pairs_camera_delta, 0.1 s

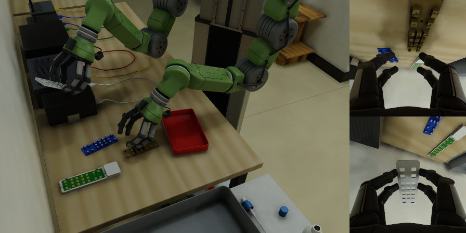R -327 -93 934, -44 89 8, 79 43 -43, 39, tips 19 -26 145, 18 28 146, -18 28 146, -18 -27 145. L -145 68 1002, -60 77 21, 53 58 -62, 51, tips 18 31 147, 18 -36 146, -18 -30 146, -18 30 147. Base. Camera 1555, 4 -75 -66

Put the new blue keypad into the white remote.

R: position x=-1 y=+0 z=+0 rotation rx=+0.0 ry=+0.0 rz=-0.1 grip=-15 thumb thumb_x=+0 thumb_y=+36 thumb_z=-18 index index_x=+0 index_y=-52 index_z=-32 middle middle_x=+0 middle_y=-52 middle_z=-31 ring ring_x=+0 ring_y=+50 ring_z=-30 | L: position x=-50 y=-17 z=+1 rotation rx=+0.2 ry=-1.8 rz=-1.7 grip=-5 thumb thumb_x=+0 thumb_y=-1 thumb_z=+0 index index_x=+0 index_y=+5 index_z=+0 middle middle_x=+0 middle_y=+0 middle_z=+0 ring ring_x=+0 ring_y=+0 ring_z=+0 | base forward=+0 left=+0 turn_left=+0.0
